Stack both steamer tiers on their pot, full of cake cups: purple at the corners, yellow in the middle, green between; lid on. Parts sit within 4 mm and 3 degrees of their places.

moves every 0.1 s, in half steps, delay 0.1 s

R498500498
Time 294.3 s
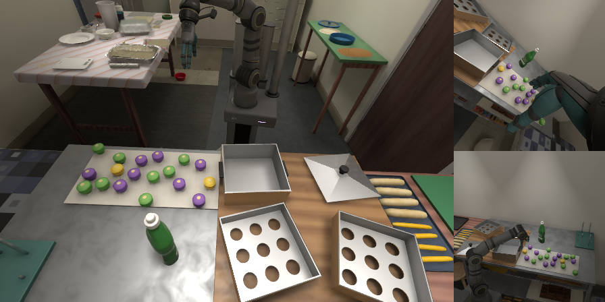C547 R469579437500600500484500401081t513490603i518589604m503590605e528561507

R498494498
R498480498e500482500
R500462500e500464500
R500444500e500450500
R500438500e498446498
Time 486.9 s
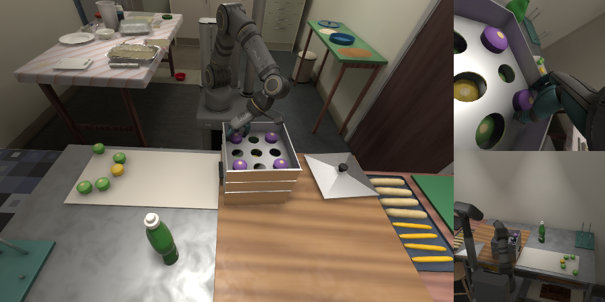C547 R511623385494599516407500464035t512506605i512572605m505537557e503550455

Rm500500505
R498490500
R498474500
R498448498m500500501
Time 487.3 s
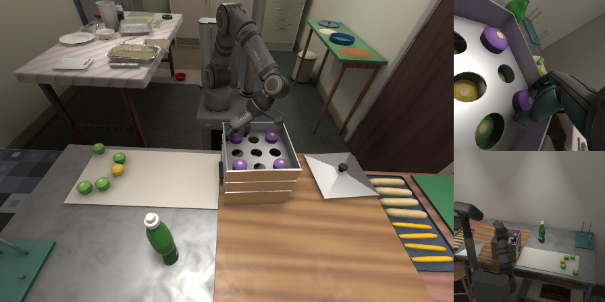C547 R511622385494599516407500464037t512505605i512573605m505537562e503550455

R494424497
R470420495
R430438492498502500500
R392466490
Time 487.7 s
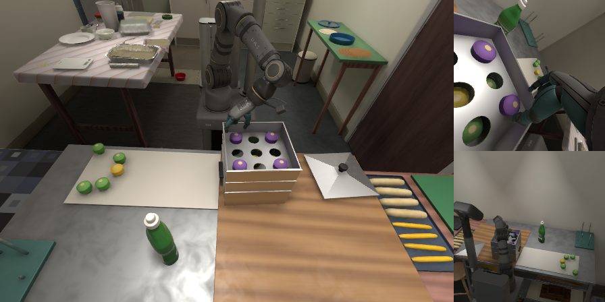C547 R507610384494599516406500465037t512505605i512573605m505537562e500549458

R370494488496502499500
R362510489496502499500
R362520489494502499500
R362524489494502497500
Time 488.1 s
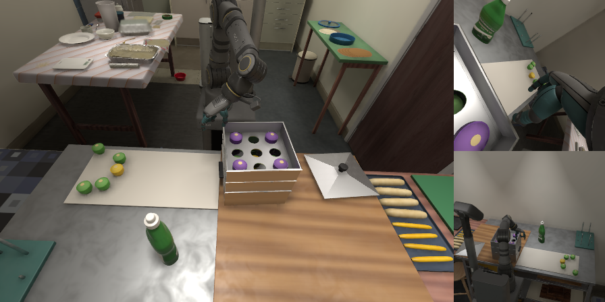C547 R486610382495599514406500466037t512505605i512573605m505537562e496548462

R364528489494502497500
R364530489494502499500
R364530489494502499500
R364532489494502499500
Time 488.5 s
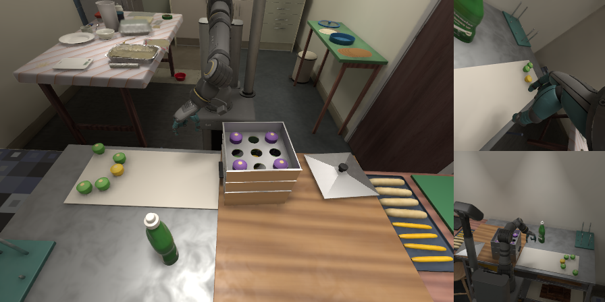C547 R463615380497599511406500467037t513505605i512573605m505537562e493548462

R364534489492502499500
R366536489492502499500
R366540489492502499500
R368542490494502499500
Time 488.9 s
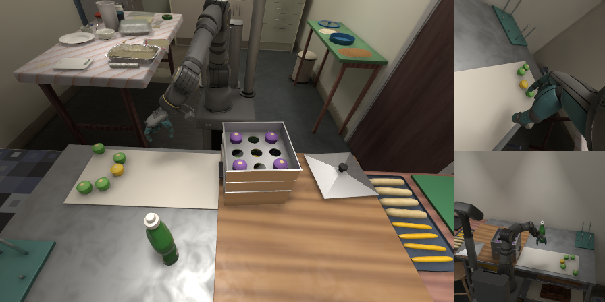C547 R441621378498600507405501468037t513505605i512573605m505537562e490549456

R368546488494502499500
R370550488494502499500
R372556488492504499500
R378564489
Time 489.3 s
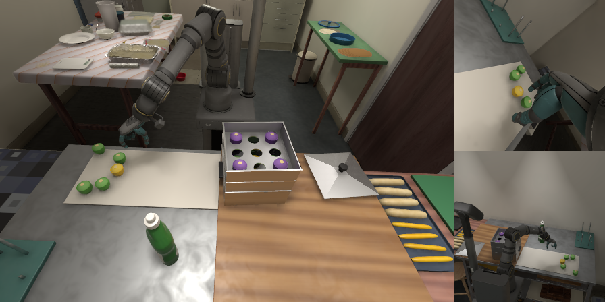C547 R420629376500600504405501469037t513505605i512573605m505537562e484554446

R384574490494502499500
R398580491494502499500
R420584492
R446578495
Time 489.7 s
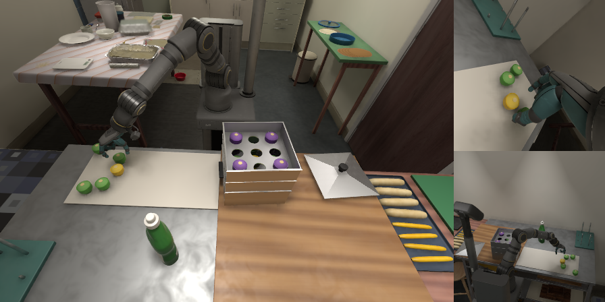C547 R402642374500600501404501471037t513505605i512573605m505537562e474562437

R472564495
R488544498498500502500
R496524499
R500512500
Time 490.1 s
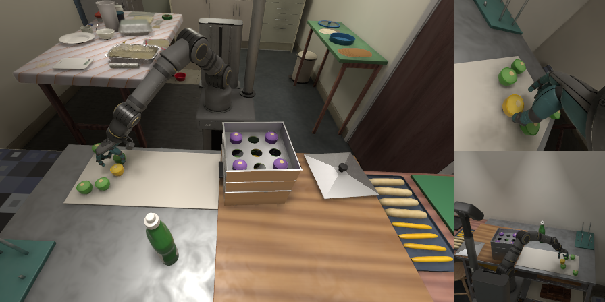C547 R398650374500600500404500471037t513505605i512573605m505537562e471566433

hold
hold
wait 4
R502500498
hold
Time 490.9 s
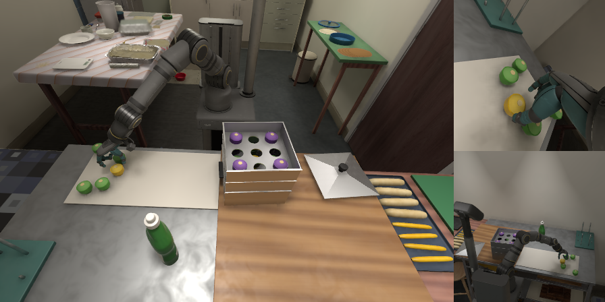C547 R398651374500600500404500471037t513505605i512573605m505537562e471567433

hold
hold
hold
R500512502
R502526502
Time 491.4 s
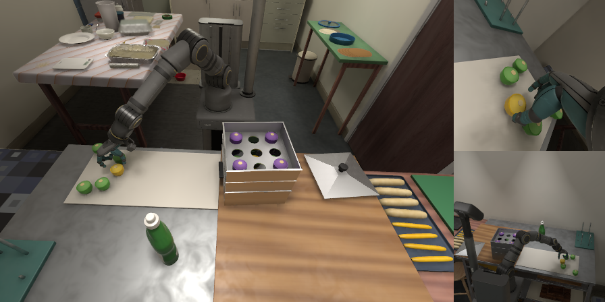C547 R399651374500600500404500471037t513505605i512573605m505537562e472567433

R502536502
R502536500
R500528500
R500518500
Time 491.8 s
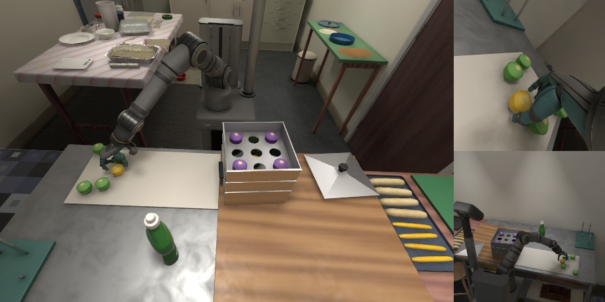C547 R399657374500600500404500471037t513505605i512573605m505537562e471569431

R500510500
hold
hold
hold
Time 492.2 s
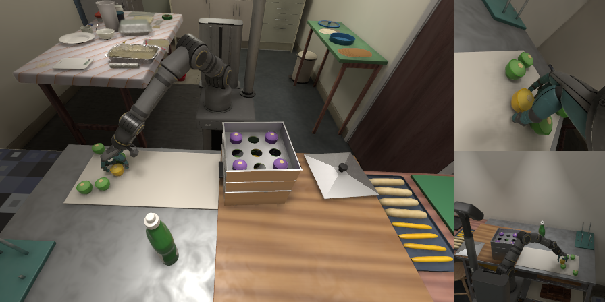C547 R399658374500600500404500471037t513505605i512573605m505537562e471570430

Rt500502500i500497500
Rt500504500i500495500
Rt500504500
Rt500504500i500495500
Rt500504500i500495500
Rt500504500i500495500
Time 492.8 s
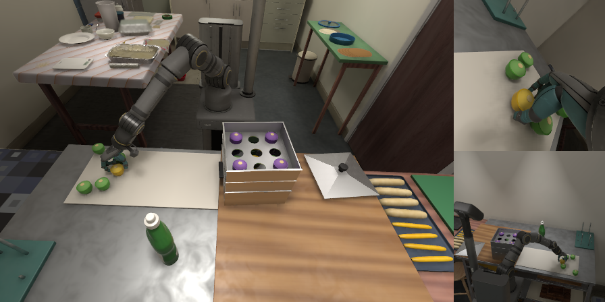C547 R399658374500600500404500471030t513509605i512567605m505537562e471570430

Rt500499500i501499500
Rt500504500i501496500
R500498500t500507499i501493499m500500497
R500486500
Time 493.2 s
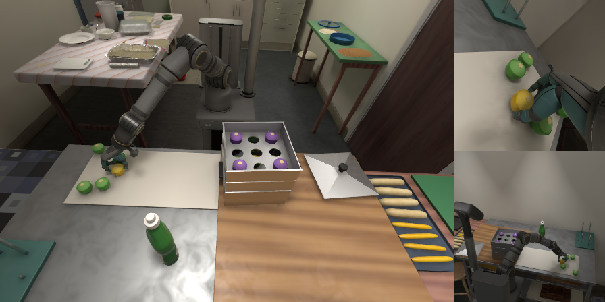C547 R399658374500600500404500471028t513510605i513565605m505537562e471570430

R502470500t501508499i501493499
R508444499m500500497
R520422499
R545404498i500493499m500500497
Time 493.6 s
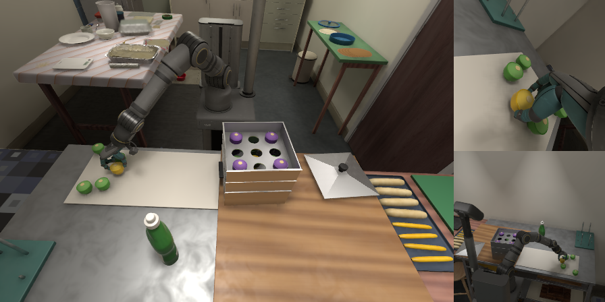C547 R400653374500600500404500471027t513511604i513564605m505537558e473566433

R569396498
R592398497
R608406496m500501498
R618418496
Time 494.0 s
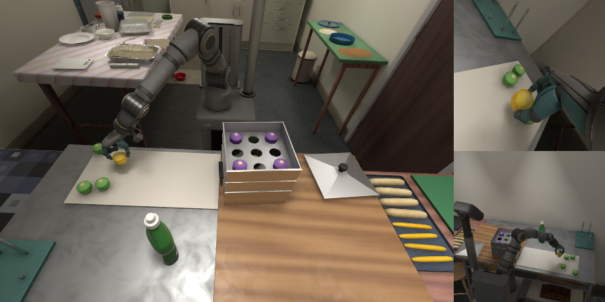C547 R411636374500600500404499471027t513511604i513564605m505537556e482557441

R625426495
R629432495
R633438496
R635442495
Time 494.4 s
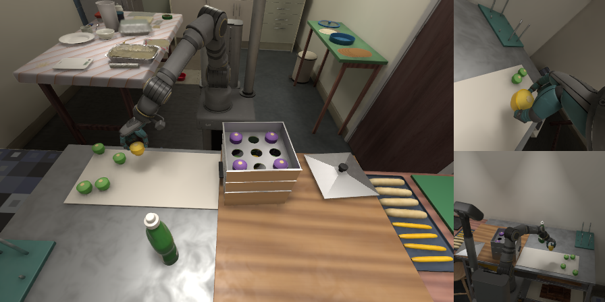C547 R432624373500600500404499471027t513511604i512564605m505538554e489551451

R637446495
R637448495
R637452495
R637454495
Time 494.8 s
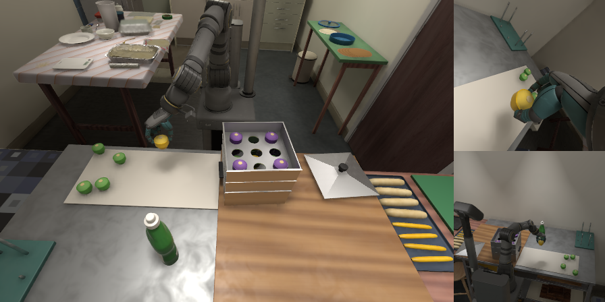C547 R454615372499600500404499471027t513511604i512564605m505538554e493549458

R639456495
R639460495
R641462496
R641466494
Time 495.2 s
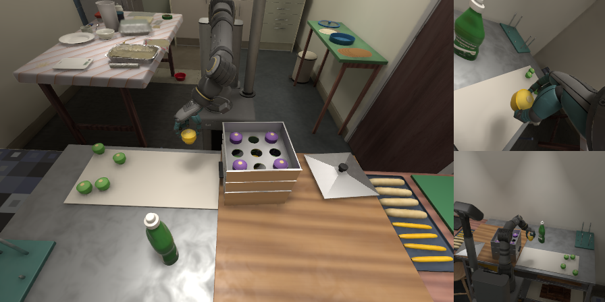C547 R477608372499600500404499471027t513511604i512564605m505538554e496548459

R641470494
R643478494
R643486496
R643500496
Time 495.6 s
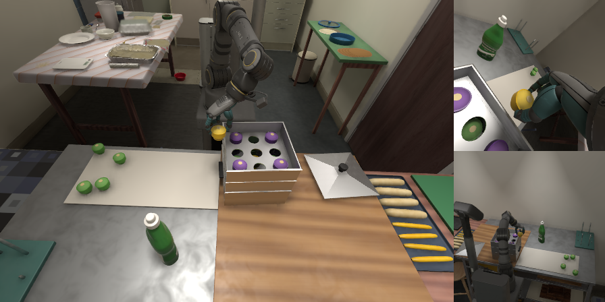C547 R501603371499600500404499471027t513511604i512564605m505538554e502550455

R637516495
R614540495
R586560496e532524465
R551564499
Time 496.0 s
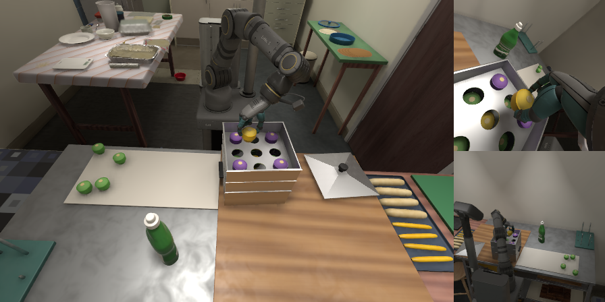C547 R523606370499600500404499471027t513511604i512564605m505538554e510555448

R523554498
R506536499
hold
R498508500
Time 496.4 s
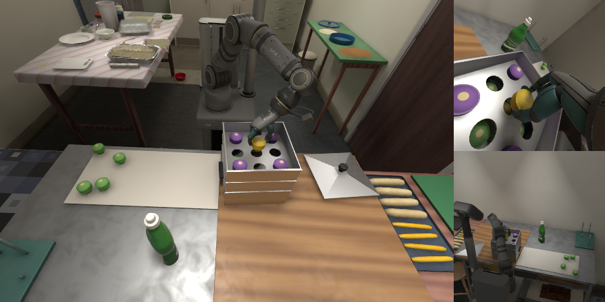C547 R528615370500600500404500471027t513511604i512564605m505538554e511556446

R498502500
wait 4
R496498499
hold
hold
R496512499
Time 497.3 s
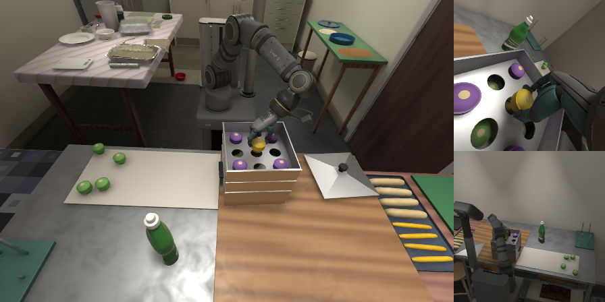C547 R528615370500600500404500471027t513511604i512564605m505538554e511556446

R496524499
R496532499
R496532499
R498528500
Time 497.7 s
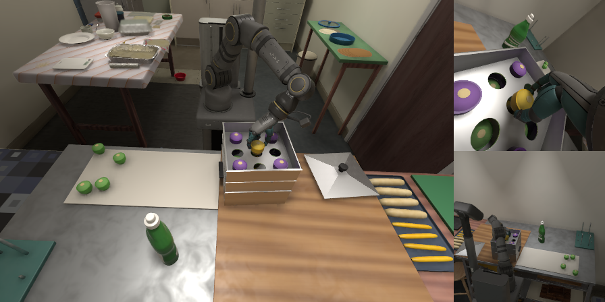C547 R527619370500600500404500471027t513511604i512564605m505538554e511556446

R498524500
hold
R498508500
hold
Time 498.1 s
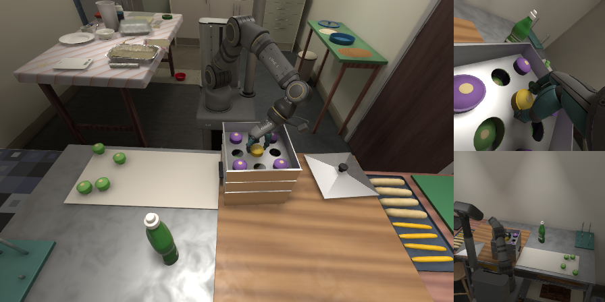C547 R527623370500600500404500471027t513511604i512564605m505538554e512557445

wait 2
Rt500504500i501496500
Rt500499500i500499500
Ri500501500
Rt500498500i500502500
Rt500498500i500502500
Rt500497500i500503500
Rt500495500i500507500m500499503
Rt500497500m500499505
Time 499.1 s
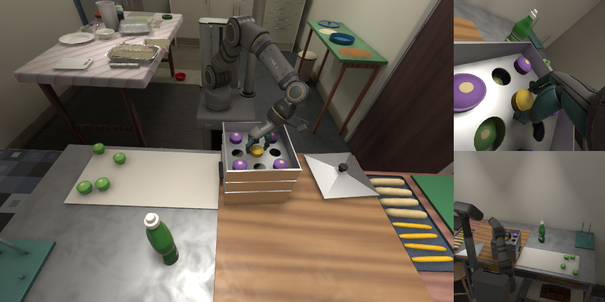C547 R527623370500600500404500471033t513507604i513568605m505538554e512557445

Rm500499506
Rm500500505
R498488500m500500503
R498470500
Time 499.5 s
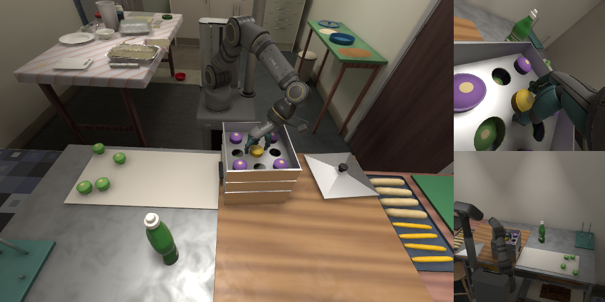C547 R527623370500600500404500471037t513505604i513573605m505537561e512557445

R494444499m500500501
R490418500
R463412504500504500500
R425426510500506500500
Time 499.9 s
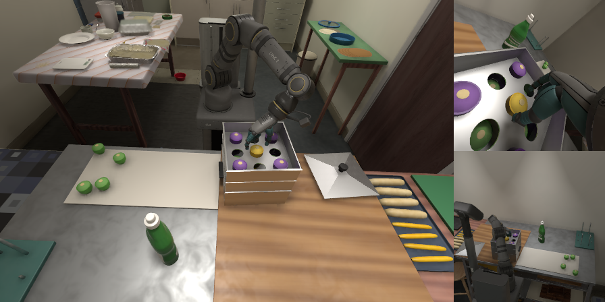C547 R526614370500600500404500471038t513505604i513573605m505537562e510555447

R388452515500510500500
R365480520500512500500
R354500522500512500500
R354512522500512500500
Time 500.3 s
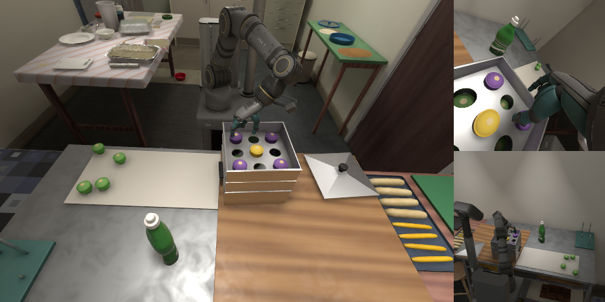C547 R509606373500600500403500476038t513505604i513573605m505537562e502550454

R354518522500514500500
R357522520500516500500
R357526520500516500500
R357530520500516500500
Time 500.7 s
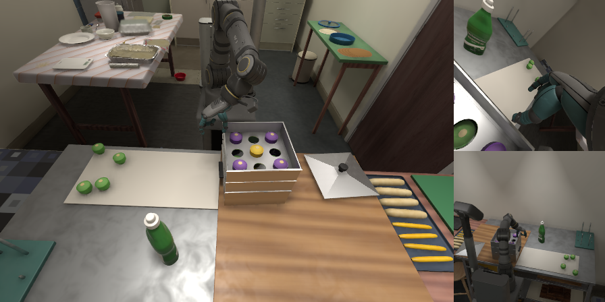C547 R485609376500600500401500484038t513505604i513573605m505537562e496548459

R357532520500516500500
R357532520500516500500
R359534521502516500500
R359534521500516502500
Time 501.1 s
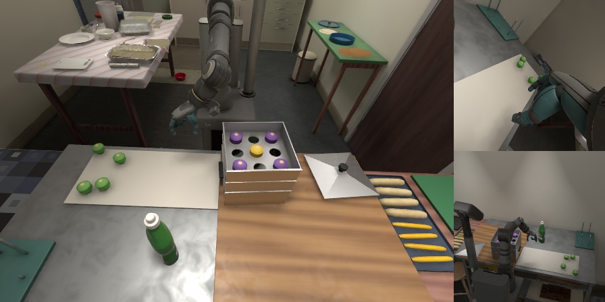C547 R462615379501600500400501493038t513505604i513573605m505537562e493548459

R359538521500516502500
R361540521500516502500
R361544521500516500500
R363546519500516500500
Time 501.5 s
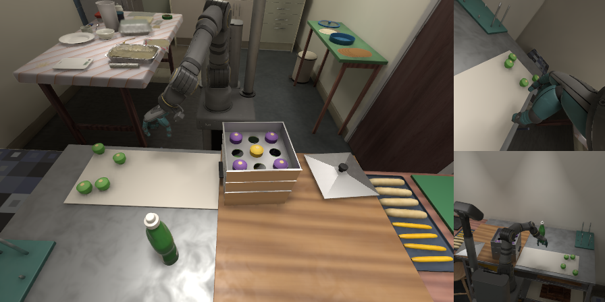C547 R438621383500600500400500502038t513505604i513573605m505537562e490550453

R363550519500516500500
R365556518500514502500
R371564519500514502500
R375572517500512502500
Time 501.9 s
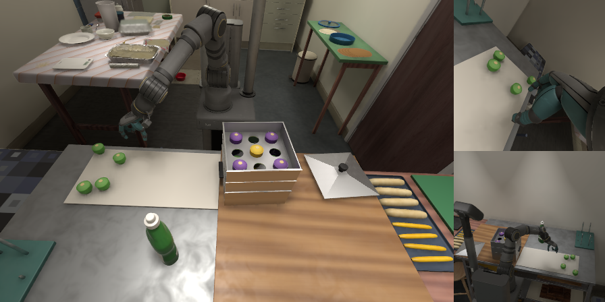C547 R416630386501600501401501511038t513505604i513573605m505537562e484555443

R392580516500512502500
R411588513
R440582508498506500500
R465568504498504500500
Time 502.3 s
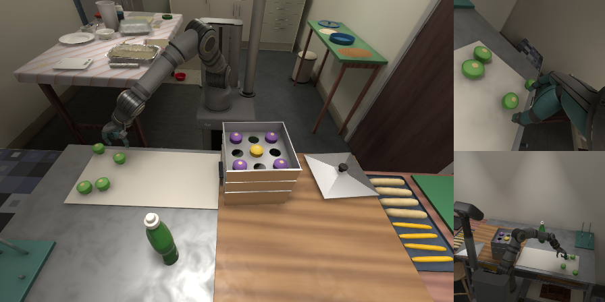C547 R398643388500600501402500517038t513505604i513573605m505537562e475564434

R486548502
R496526501500502502500
R500512500
hold
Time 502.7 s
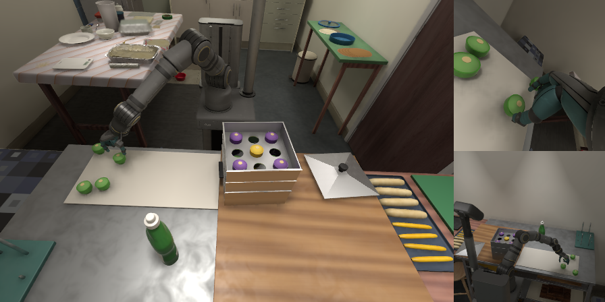C547 R395651389500600500402500519038t513505604i513573605m505537562e474567432

hold
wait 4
R502500500
hold
hold
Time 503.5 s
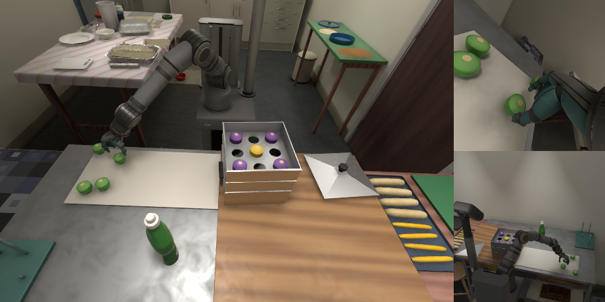C547 R396651389500600500402500519038t513505604i513573605m505537562e474567432

hold
R500512500
R500526500
R502536500
R502538500
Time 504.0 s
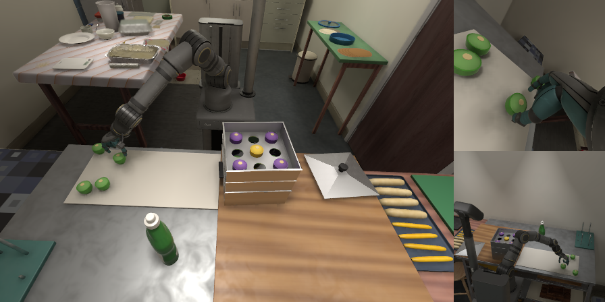C547 R396653389500600500402500519038t513505604i513573605m505537562e474568430

R500530500
R500520500
hold
hold
